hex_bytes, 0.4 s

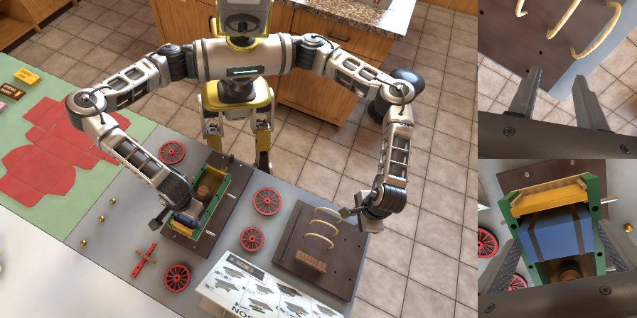R -140 793 235, 1 100 1, -89 0 45, 86. L 379 809 222, 0 100 1, 6 -1 100, 36. Base. Camera 953, 2 88 48, 100 -2 0

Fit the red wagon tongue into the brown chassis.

A3191A6C37FD8A4819372800800800800800800ACA800800800
